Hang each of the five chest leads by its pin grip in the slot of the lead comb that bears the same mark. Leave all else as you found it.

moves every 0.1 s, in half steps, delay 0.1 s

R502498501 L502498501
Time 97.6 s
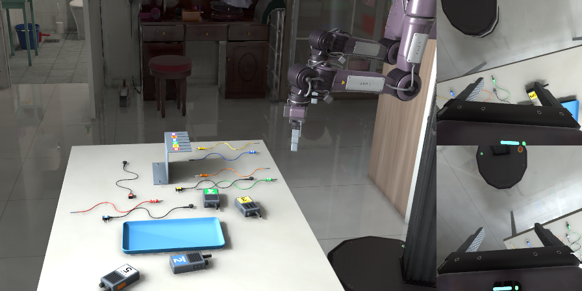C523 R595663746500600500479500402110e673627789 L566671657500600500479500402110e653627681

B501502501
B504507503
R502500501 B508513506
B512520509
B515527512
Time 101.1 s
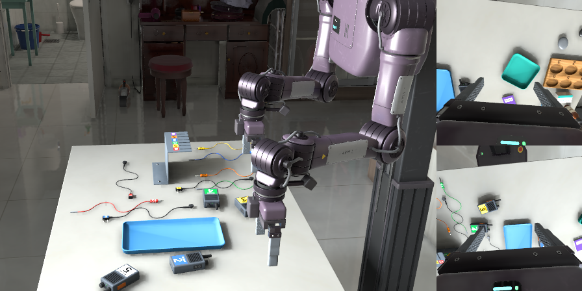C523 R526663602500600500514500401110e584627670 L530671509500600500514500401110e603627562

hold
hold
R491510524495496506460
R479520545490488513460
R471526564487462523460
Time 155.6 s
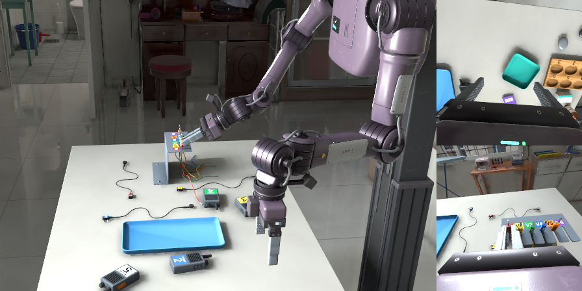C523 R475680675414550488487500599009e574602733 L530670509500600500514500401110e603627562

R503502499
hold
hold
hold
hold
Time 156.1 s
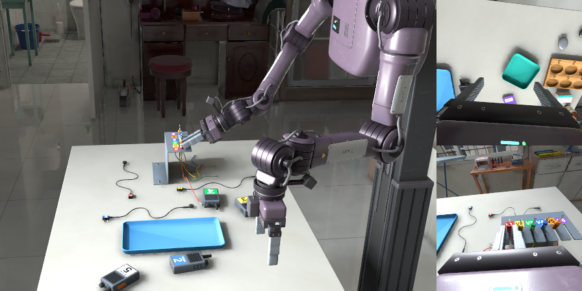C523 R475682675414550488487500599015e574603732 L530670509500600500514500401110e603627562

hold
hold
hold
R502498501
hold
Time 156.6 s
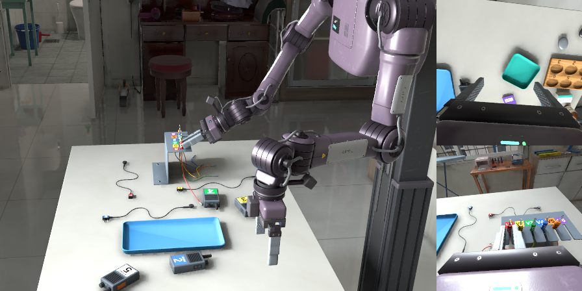C523 R475682675414550488487500599015e573603732 L530670509500600500514500401110e603627562

hold
hold
R509494500
R517488501
R524480505
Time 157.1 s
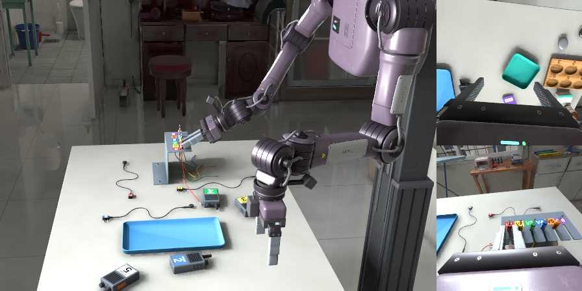C523 R476681675414550488487500599015e574602732 L530670509500600500514500401110e603627562

R528472506
R527464504
R528458502500500500540
R546454506500500500540
R562452509500500500540
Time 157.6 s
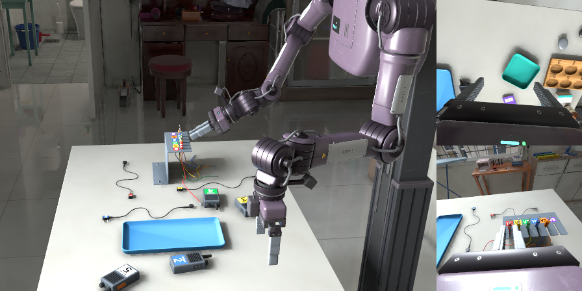C523 R483673676414550488487500599015e577596738 L530670509500600500514500401110e603627562

R560458508499500502540
R546468506499500502540
R523482502502500501540
R506494501502500501540
R500498500500500500540
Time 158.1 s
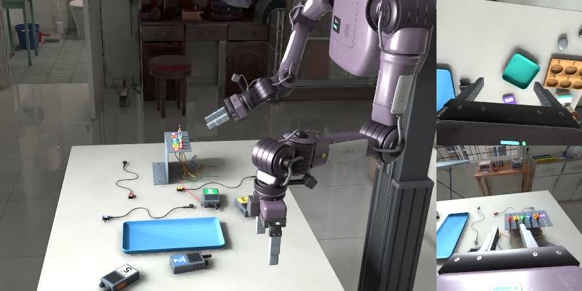C523 R495664678414550488486500599053e580587745 L530670509500600500514500401110e603627562

R501500498500500500540
R501498498500500500537
hold
hold
hold
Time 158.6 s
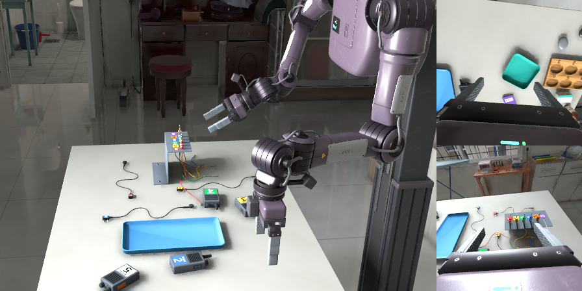C523 R495664678414550488486500599110e580587745 L530670509500600500514500401110e603627562

hold
hold
hold
hold
hold
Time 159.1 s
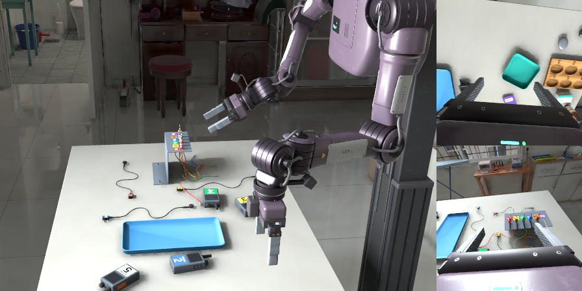C523 R495664678414550488486500599110e580587745 L530670509500600500514500401110e603627562

hold
hold
R503500499
hold
hold
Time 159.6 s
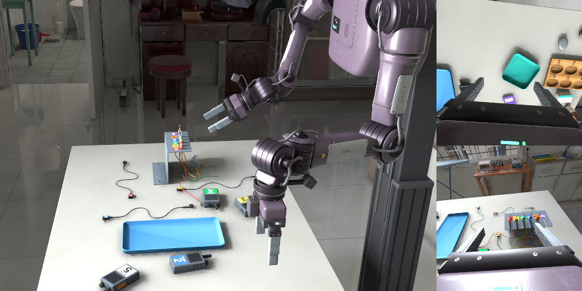C523 R495664678414550488486500599110e580588745 L530670509500600500514500401110e603627562

R503498499
hold
hold
hold
hold
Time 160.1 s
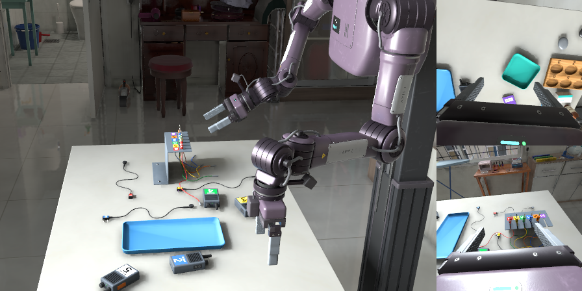C523 R495664677414550488486500599110e580588745 L530670509500600500514500401110e603627562

hold
hold
hold
hold
hold
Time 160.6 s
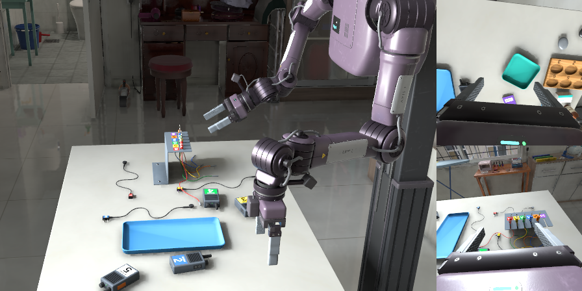C523 R495664677414550488486500599110e580588745 L530670509500600500514500401110e603627562

hold
hold
hold
hold
hold
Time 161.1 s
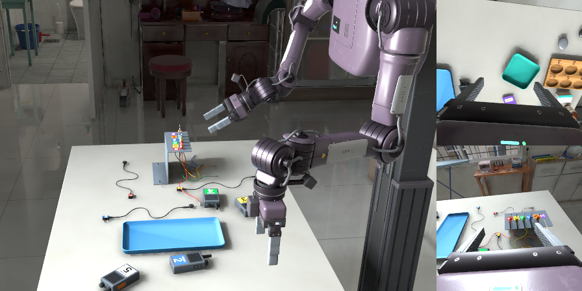C523 R495664677414550488486500599110e580588745 L530670509500600500514500401110e603627562

hold
hold
hold
hold
hold
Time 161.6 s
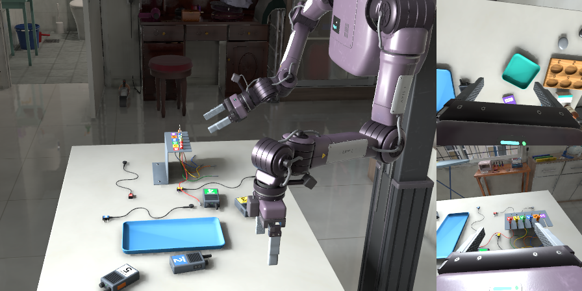C523 R495664677414550488486500599110e580588745 L530670509500600500514500401110e603627562

done
